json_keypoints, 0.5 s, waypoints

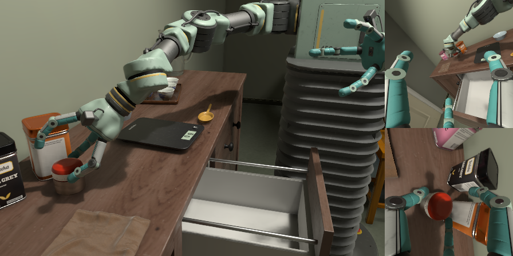R 752 -541 893, 45 -60 -66, -49 -79 38, 88, tips 0 -52 147, 45 26 147, -45 26 147. L 429 -40 1073, 52 -85 -7, -85 -52 -6, 142, tips 0 82 147, 71 -41 147, -71 -41 147. Camera 1231 -101 1211, -87 -30 -39, -32 95 0
{"right": {"points": [697.1, -468.9, 972.2, 778.1, -498.4, 872.8, 725.1, -583.2, 913.4], "thumb": [0.0, -52.1, 146.8], "index": [45.0, 25.9, 146.8], "middle": [-45.0, 25.9, 146.8]}, "left": {"points": [366.1, 62.3, 1082.2, 359.7, -81.7, 1068.3, 497.9, 2.5, 1078.4], "thumb": [0.0, 82.0, 146.6], "index": [71.1, -41.0, 146.5], "middle": [-71.1, -41.1, 146.5]}}

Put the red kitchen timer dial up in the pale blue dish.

{"right": {"points": [699.9, -473.2, 966.8, 781.3, -502.5, 867.5, 727.9, -587.8, 908.3], "thumb": [0.0, -52.3, 146.7], "index": [45.5, 26.1, 146.8], "middle": [-45.5, 26.1, 146.8]}, "left": {"points": [365.9, 62.6, 1082.1, 359.5, -81.4, 1068.4, 497.6, 2.7, 1078.7]}}
